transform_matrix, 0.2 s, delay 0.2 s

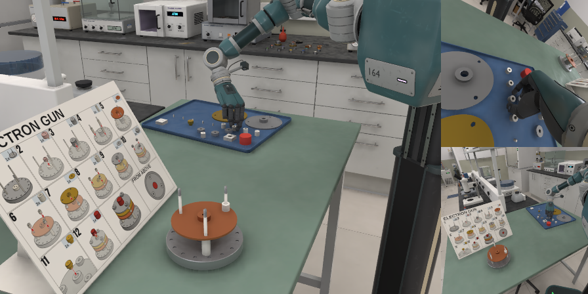R 195 -502 23, 0 0 -100, -2 100 0, 11, tips 15 28 124, 15 66 126, 6 43 74, -10 40 66, -21 39 59. Base. Camera 805 635 523, -40 -82 -41, -90 44 -1
matrix: -1.000 -0.022 -0.002 0.195 -0.022 1.000 -0.005 -0.502 0.002 -0.005 -1.000 0.023; gripper: 0.011; thumb: 0.015 0.028 0.124; index: 0.015 0.066 0.126; middle: 0.006 0.043 0.074; ring: -0.010 0.040 0.066; little: -0.021 0.039 0.059
base: 0.000 0.000 0.000

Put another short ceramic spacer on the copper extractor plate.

matrix: -1.000 -0.022 -0.001 0.195 -0.022 1.000 -0.005 -0.502 0.001 -0.005 -1.000 0.022; gripper: 0.004; thumb: 0.015 0.033 0.124; index: 0.016 0.060 0.126; ring: -0.010 0.041 0.066
